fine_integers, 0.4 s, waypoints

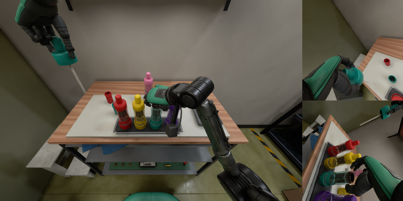R 426 -26 212, 45 -11 -89, 44 89 12, 50, tips 15 14 124, 24 80 125, 6 80 125, -10 40 66, -22 39 60. L 464 279 420, 0 -1 -100, -41 -91 1, 50, tips 14 -14 124, 24 -78 125, 6 -81 126, -10 -43 56, -22 -42 51. Base. Head 0 38. Camera 118 0 521, 74 0 -67, 0 -100 0
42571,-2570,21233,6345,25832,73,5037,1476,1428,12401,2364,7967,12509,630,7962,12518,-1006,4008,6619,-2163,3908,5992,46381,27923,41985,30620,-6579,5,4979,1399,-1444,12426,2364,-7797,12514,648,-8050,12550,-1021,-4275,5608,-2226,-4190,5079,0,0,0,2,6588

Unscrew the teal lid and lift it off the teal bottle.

44755,-2458,22500,8588,28155,104,5187,1462,1322,12386,2359,8017,12503,627,8019,12524,-1019,4010,6585,-2113,3911,5947,46332,37027,41918,30757,-6561,-111,3519,1773,-5827,10926,2155,-5705,12021,579,-5516,11816,-1037,-4309,5685,-2198,-4189,5070,-4,-41,-2,2,6586
